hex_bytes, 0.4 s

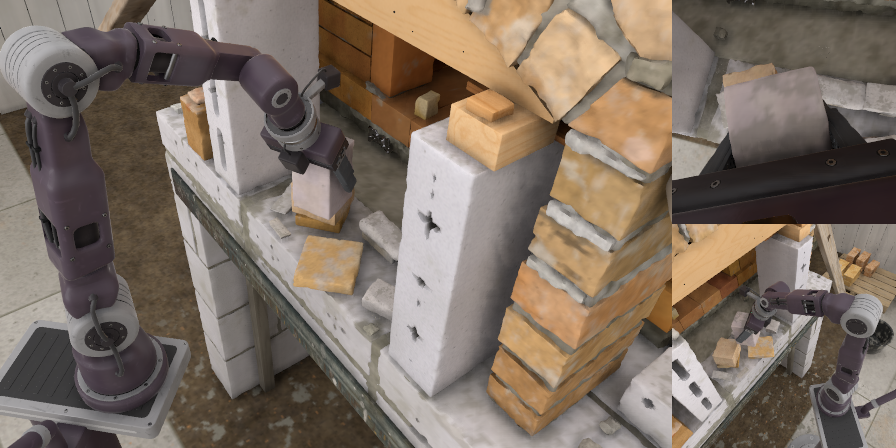R -10 588 779, 26 86 44, 87 -1 -50, 69. Camera 742, 0 66 75, 100 -1 0

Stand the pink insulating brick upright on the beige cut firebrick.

A756239C582D8147A576D
